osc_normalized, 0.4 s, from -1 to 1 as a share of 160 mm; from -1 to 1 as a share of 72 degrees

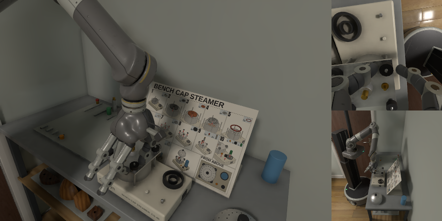R 471 -102 940, 0 0 -100, -97 -24 0, 34, tips 0 -30 176, 30 120 161, 0 28 178, -30 120 161. Base. Camera 282 -511 1342, 51 73 -45, 84 -54 7

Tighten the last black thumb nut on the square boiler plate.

[0.004, 0.018, 0.171, -0.001, 0.000, 0.088, 0.55, 0.000, 0.000, 0.000, 0.000, 0.007, -0.006, 0.000, 0.000, 0.000, 0.000, 0.004, -0.007, 0.000, 0.000, 0.000]
